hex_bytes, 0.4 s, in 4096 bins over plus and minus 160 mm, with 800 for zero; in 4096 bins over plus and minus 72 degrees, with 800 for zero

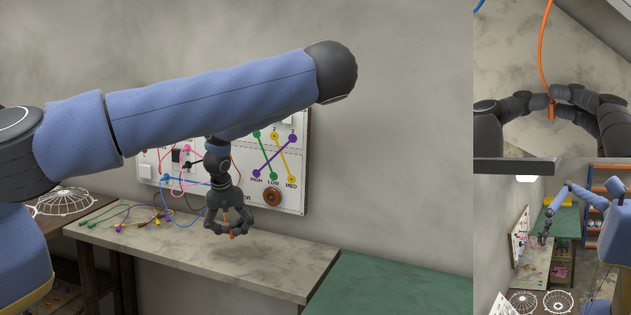R -20 642 1314, 14 95 29, 99 -15 1, 0, tips 0 -14 157, 15 4 159, -15 14 160. Base. Camera 1526, 0 29 96, 100 1 0

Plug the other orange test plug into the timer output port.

9557092787F46CBAE9FFF80087C7A180079E7B48007927B7800800800
